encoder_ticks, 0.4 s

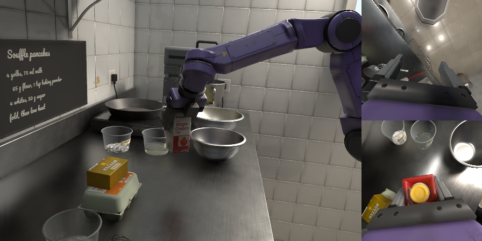R joints 164 15 -30 91 120 70 66, 424 -618 1086, -10 -54 -84, -98 18 0, 58. L joints 154 -12 54 50 33 -132 98, 418 -77 1251, 0 0 -100, 0 100 0, 94. Torso joints 691. Camera 885 41 1320, -56 -78 -27, -82 57 6
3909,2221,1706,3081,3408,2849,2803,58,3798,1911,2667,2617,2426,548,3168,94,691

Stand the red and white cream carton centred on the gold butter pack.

3874,2262,1787,2956,3407,2840,2624,52,3799,1912,2667,2619,2425,550,3167,94,691
